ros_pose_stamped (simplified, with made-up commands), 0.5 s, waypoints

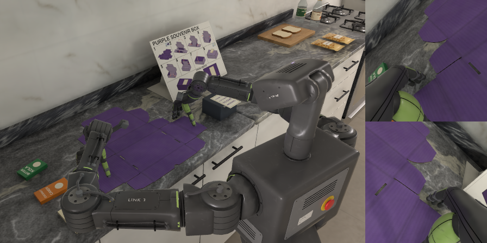R 646 -85 933, -14 -3 -99, 97 21 -15, 96, tips 15 -12 123, 21 106 124, 4 106 125, -13 107 122, -28 104 102. L 556 339 939, -13 -3 -99, -97 -20 14, 96, tips 15 12 123, 21 -106 124, 4 -106 125, -13 -107 122, -28 -104 102. Base. Camera -354 589 1759, 68 -46 -57, -55 -83 0
right_pose: {position: {x: 0.6457, y: -0.0854, z: 0.9331}, orientation: {x: -0.626, y: -0.777, z: 0.058, w: 0.045}}
right_gripper: {position: 0.0960}
right_thumb: {thumb_x: 0.0149, thumb_y: -0.0121, thumb_z: 0.1231}
right_index: {index_x: 0.0211, index_y: 0.1057, index_z: 0.1242}
right_middle: {middle_x: 0.0039, middle_y: 0.1063, middle_z: 0.1253}
right_ring: {ring_x: -0.0125, ring_y: 0.1067, ring_z: 0.1216}
right_little: {little_x: -0.0281, little_y: 0.1044, little_z: 0.1022}
left_pose: {position: {x: 0.5560, y: 0.3390, z: 0.9387}, orientation: {x: 0.775, y: -0.629, z: -0.044, w: 0.052}}
left_gripper: {position: 0.0960}
left_thumb: {thumb_x: 0.0151, thumb_y: 0.0120, thumb_z: 0.1231}
left_index: {index_x: 0.0211, index_y: -0.1057, index_z: 0.1242}
left_middle: {middle_x: 0.0040, middle_y: -0.1062, middle_z: 0.1253}
left_ring: {ring_x: -0.0125, ring_y: -0.1069, ring_z: 0.1215}
left_little: {little_x: -0.0281, little_y: -0.1044, little_z: 0.1022}
base: {forward: 0.0000, left: 0.0000, turn_left: 0.000}

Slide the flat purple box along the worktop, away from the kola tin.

right_pose: {position: {x: 0.6457, y: -0.0854, z: 0.9251}, orientation: {x: -0.626, y: -0.777, z: 0.058, w: 0.045}}
right_thumb: {thumb_x: 0.0149, thumb_y: -0.0120, thumb_z: 0.1231}
left_pose: {position: {x: 0.5560, y: 0.3390, z: 0.9287}, orientation: {x: 0.775, y: -0.629, z: -0.043, w: 0.051}}
base: {forward: -0.0004, left: 0.0002, turn_left: 0.000}
